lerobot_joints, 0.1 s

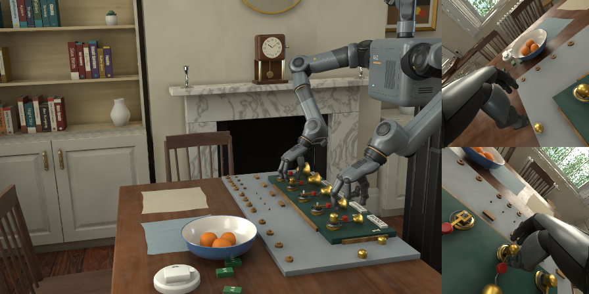R joints 74 43 -122 111 11 -57 123, 475 -51 92, 0 -1 -100, 99 11 0, 32, tips 16 23 123, 26 71 125, 6 72 124, -13 42 60. L joints 12 103 -59 110 23 -12 79, 474 476 182, 0 0 -100, -100 -4 0, 63, tips 17 -7 124, 27 -86 125, 6 -87 125, -13 -40 67. Torso joints 764. Base. Camera 1011 1601 654, -14 -96 -24, -99 15 -3
{"right_j1.pos": 74.2, "right_j2.pos": 42.6, "right_j3.pos": -121.8, "right_j4.pos": 110.6, "right_j5.pos": 10.9, "right_j6.pos": -56.9, "right_j7.pos": 123.0, "right_grip.pos": 33, "right_thumb_x.pos": 16.1, "right_thumb_y.pos": 23.0, "right_thumb_z.pos": 123.2, "right_index_x.pos": 25.7, "right_index_y.pos": 70.6, "right_index_z.pos": 124.8, "right_middle_x.pos": 5.6, "right_middle_y.pos": 71.6, "right_middle_z.pos": 124.2, "right_ring_x.pos": -13.4, "right_ring_y.pos": 41.9, "right_ring_z.pos": 60.5, "left_j1.pos": 12.0, "left_j2.pos": 103.3, "left_j3.pos": -59.4, "left_j4.pos": 110.2, "left_j5.pos": 22.6, "left_j6.pos": -12.3, "left_j7.pos": 79.0, "left_grip.pos": 65, "left_thumb_x.pos": 17.0, "left_thumb_y.pos": -7.1, "left_thumb_z.pos": 123.6, "left_index_x.pos": 27.1, "left_index_y.pos": -86.0, "left_index_z.pos": 124.9, "left_middle_x.pos": 5.6, "left_middle_y.pos": -87.0, "left_middle_z.pos": 125.0, "left_ring_x.pos": -13.1, "left_ring_y.pos": -40.5, "left_ring_z.pos": 66.7, "t1.pos": 763.8, "forward.pos": 0.0, "left.pos": 0.0, "turn_left.pos": 0.0}

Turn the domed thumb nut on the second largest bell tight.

{"right_j1.pos": 76.9, "right_j2.pos": 47.9, "right_j3.pos": -125.8, "right_j4.pos": 107.1, "right_j5.pos": -3.4, "right_j6.pos": -32.9, "right_j7.pos": 112.2, "right_grip.pos": 33, "right_thumb_x.pos": 16.2, "right_thumb_y.pos": 23.1, "right_thumb_z.pos": 123.2, "right_index_x.pos": 25.2, "right_index_y.pos": 71.0, "right_index_z.pos": 124.8, "right_middle_x.pos": 5.6, "right_middle_y.pos": 70.8, "right_middle_z.pos": 124.3, "right_ring_x.pos": -13.4, "right_ring_y.pos": 40.9, "right_ring_z.pos": 65.5, "left_j1.pos": 12.2, "left_j2.pos": 103.5, "left_j3.pos": -59.5, "left_j4.pos": 110.4, "left_j5.pos": 23.0, "left_j6.pos": -12.3, "left_j7.pos": 78.8, "left_grip.pos": 66, "left_thumb_x.pos": 17.1, "left_thumb_y.pos": -7.1, "left_thumb_z.pos": 123.6, "left_index_x.pos": 27.2, "left_index_y.pos": -85.8, "left_index_z.pos": 124.9, "left_middle_x.pos": 5.6, "left_middle_y.pos": -87.7, "left_middle_z.pos": 124.9, "left_ring_x.pos": -13.3, "left_ring_y.pos": -40.4, "left_ring_z.pos": 66.1, "t1.pos": 762.2, "forward.pos": 0.0, "left.pos": 0.0, "turn_left.pos": 0.0}
